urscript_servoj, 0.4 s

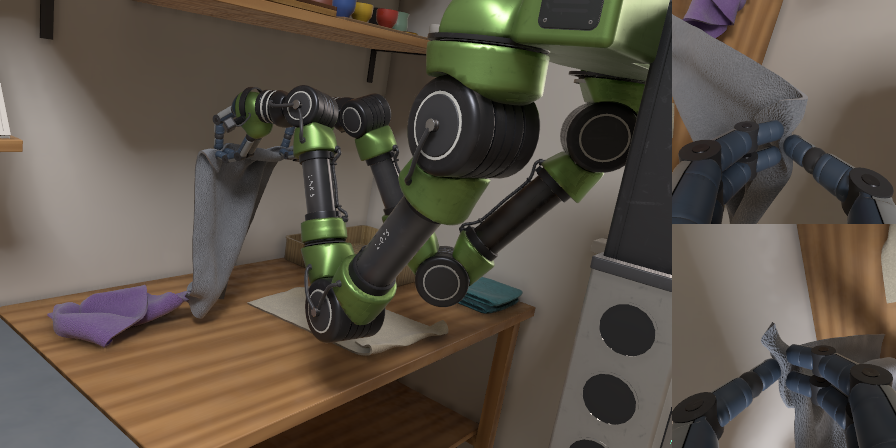R joints -28 30 121 -36 -69 -158, 663 -33 369, 73 0 -68, -67 14 -73, 2, tips 0 -11 144, 12 10 144, -12 8 144. L joints -15 27 128 -27 -72 -158, 663 143 369, 73 0 -68, 65 28 70, 0, tips 0 8 143, 12 -9 145, -12 -9 145. Torso joints 552. Base. Camera -288 884 533, 63 -74 -23, -73 -67 13
servoj([-0.4892, 0.5242, 2.1187, -0.6212, -1.2076, -2.7547]) # right
rq_move(250) # right
set_thumb([0.000, -0.011, 0.144]) # right
set_index([0.012, 0.010, 0.144]) # right
set_middle([-0.012, 0.008, 0.144]) # right
servoj([-0.2582, 0.4745, 2.2378, -0.4625, -1.2507, -2.7508]) # left
rq_move(255) # left
set_thumb([0.000, 0.008, 0.143]) # left
set_index([0.012, -0.009, 0.145]) # left
set_middle([-0.012, -0.009, 0.145]) # left
set_torso([0.552])
set_base([0.000, 0.000, 0.0000])

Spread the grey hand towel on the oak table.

servoj([-0.4897, 0.5121, 2.1190, -0.6245, -1.1991, -2.7477]) # right
rq_move(255) # right
set_thumb([0.000, 0.006, 0.136]) # right
set_index([0.012, -0.002, 0.140]) # right
set_middle([-0.012, -0.002, 0.139]) # right
servoj([-0.2594, 0.4604, 2.2375, -0.4663, -1.2378, -2.7436]) # left
set_thumb([0.000, -0.007, 0.135]) # left
set_index([0.012, 0.003, 0.140]) # left
set_middle([-0.012, 0.003, 0.140]) # left
set_torso([0.588])
set_base([0.000, 0.000, 0.0003])
